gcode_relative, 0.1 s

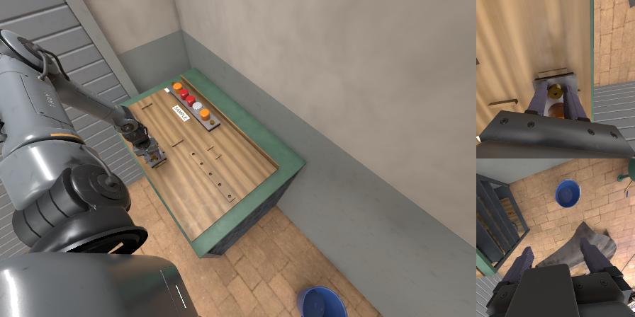R 363 -336 267, 0 0 -100, 0 -100 0, 94. L 104 647 53, 0 0 -100, -97 26 0, 33. Base. Head 55 61. Camera 197 54 831, 27 40 -87, 82 -57 0

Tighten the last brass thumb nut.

T2 G91 G1 X0.0 Y0.0 Z0.0 A0.0 B0.0 C0.0 S0.0
